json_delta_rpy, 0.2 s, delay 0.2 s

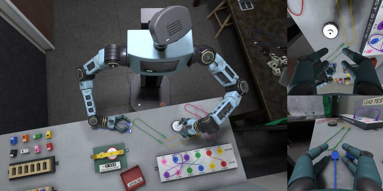R 389 -198 26, 11 96 -25, 99 -12 0, 32, tips 19 -24 131, 19 24 131, -19 24 131, -19 -24 131. L 430 150 168, 0 -38 -93, 100 0 0, 33, tips 19 25 131, 19 -24 131, -19 -25 131, -19 24 131. Base. Camera 491 -91 1209, -25 1 -97, 2 100 0

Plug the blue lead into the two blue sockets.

{"right": {"position": {"x": 0.4, "y": 0.7, "z": -2.0}, "rotation": {"roll": -0.4, "pitch": 0.0, "yaw": -0.3}, "grip": 0.00, "thumb": {"thumb_x": 0.0, "thumb_y": -16.9, "thumb_z": 7.7}, "index": {"index_x": 0.0, "index_y": 27.4, "index_z": 13.3}, "middle": {"middle_x": 0.0, "middle_y": 27.7, "middle_z": 13.4}, "ring": {"ring_x": 0.0, "ring_y": -27.6, "ring_z": 13.3}}}
